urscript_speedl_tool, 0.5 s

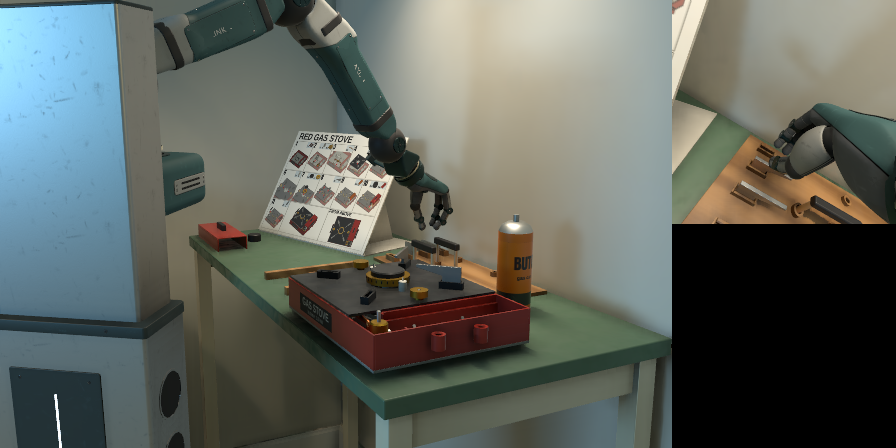R 200 296 1513, 0 97 26, 92 -11 38, 14, tips 15 32 124, 22 61 126, 4 61 126. Base. Camera 383, 0 19 98, 100 1 0

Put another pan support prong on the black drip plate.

speedl(in_tool([0.001, -0.004, 0.042, 0.00, 0.01, 0.00]), a=5)
rq_move(219)
set_thumb([0.000, 0.000, 0.000])
set_index([0.000, 0.000, 0.000])
set_middle([0.000, 0.000, 0.000])
set_base([0.000, 0.000, 0.000])
